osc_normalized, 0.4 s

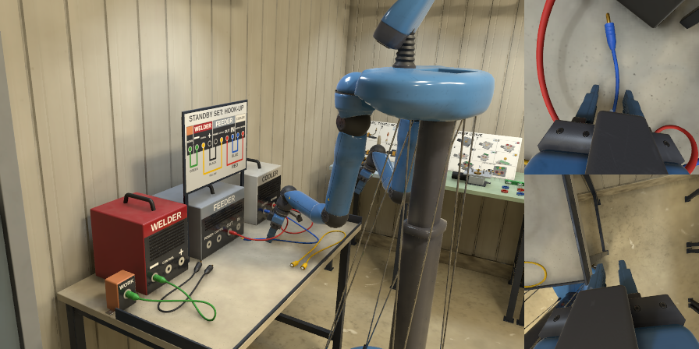R 408 -399 982, 33 9 -94, 26 -97 0, 26. L 503 151 859, 28 20 -94, 59 -81 0, 45. Base. Camera -758 1526 1713, 66 -69 -29, -72 -70 3

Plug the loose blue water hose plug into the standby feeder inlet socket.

[0.000, 0.000, 0.000, 0.000, 0.000, 0.000, 0.44, -0.016, -0.006, 0.050, 0.000, 0.000, 0.000, 0.03, 0.000, 0.000, 0.000]
